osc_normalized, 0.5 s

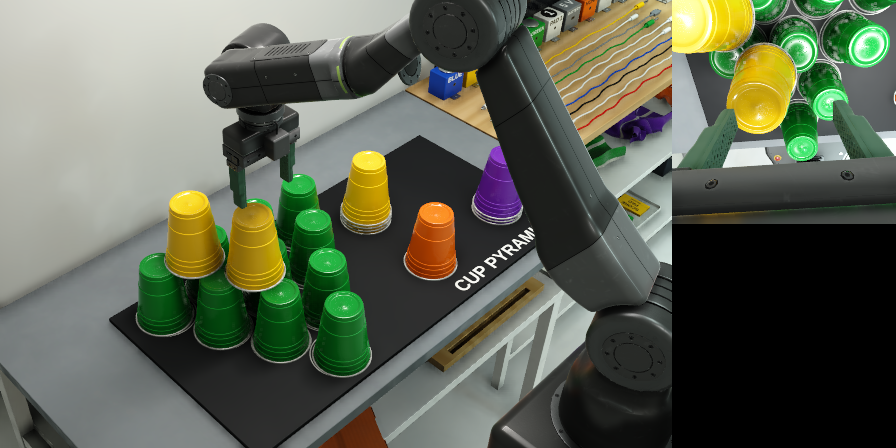R 643 100 284, 0 0 -100, 0 -100 0, 83. Base. Camera -198 806 1143, 53 -55 -65, -70 -71 2

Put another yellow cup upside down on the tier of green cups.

[0.140, -0.707, -0.194, 0.000, 0.000, 0.000, -0.46, 0.000, 0.000, 0.000]
